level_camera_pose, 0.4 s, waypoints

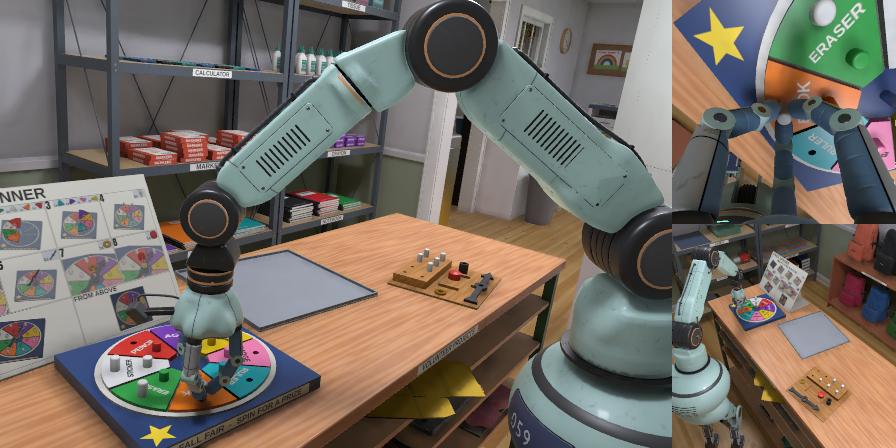R -142 445 680, -2 100 -1, 19 1 98, 8, tips 0 -12 145, 11 6 146, -10 5 145. Base. Camera 502, 3 27 96, 100 -10 0
R465611420498600499519501598008t500500500i500500500m500500500 B500500500

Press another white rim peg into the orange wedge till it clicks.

R465615420499600499519501598000t500514493i483490489m518490488
